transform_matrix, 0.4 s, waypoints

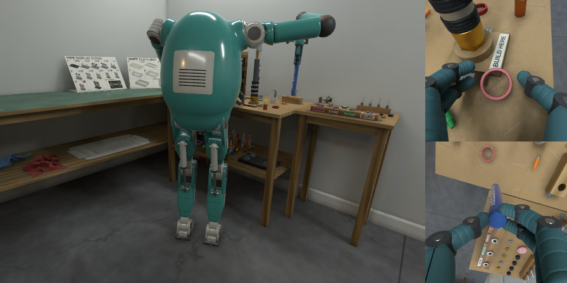R 327 -498 1060, -1 0 -100, 98 -18 0, 12, tips 0 -16 144, 12 11 145, -12 15 146. L 334 -182 810, -15 -82 -55, -94 30 -19, 53, tips 0 36 146, 12 -34 146, -12 -35 147. Base. Camera -1294 -278 1074, 93 16 -32, 18 -98 3
right matrix: 0.179 0.984 -0.005 0.327 0.984 -0.179 -0.001 -0.498 -0.002 -0.005 -1.000 1.060; gripper: 0.012; thumb: 0.000 -0.016 0.144; index: 0.012 0.011 0.145; middle: -0.012 0.015 0.146
left matrix: -0.320 -0.936 -0.149 0.334 -0.483 0.297 -0.824 -0.182 0.815 -0.192 -0.547 0.810; gripper: 0.053; thumb: 0.000 0.036 0.146; index: 0.012 -0.034 0.146; middle: -0.012 -0.035 0.147
base: 0.000 0.000 0.000

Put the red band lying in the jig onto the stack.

right matrix: 0.179 0.984 -0.005 0.327 0.984 -0.179 -0.001 -0.497 -0.002 -0.005 -1.000 1.061; gripper: 0.000; thumb: 0.000 0.017 0.124; index: 0.012 -0.011 0.134; middle: -0.012 -0.015 0.130
left matrix: -0.321 -0.936 -0.145 0.334 -0.484 0.294 -0.824 -0.182 0.814 -0.194 -0.548 0.801; gripper: 0.054
